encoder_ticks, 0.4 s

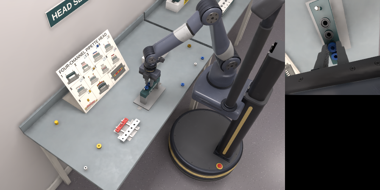R joints -44 34 92 -1 54 -46, 372 305 131, 1 0 -100, -100 -1 -1, 20. Torso joints 550. Base. Camera -124 1115 1262, 34 -51 -79, -83 -56 1
1542,2432,3091,2042,2665,1525,20,550,0,0,2048

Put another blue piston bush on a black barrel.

1543,2449,3096,2042,2644,1524,0,549,0,0,2048
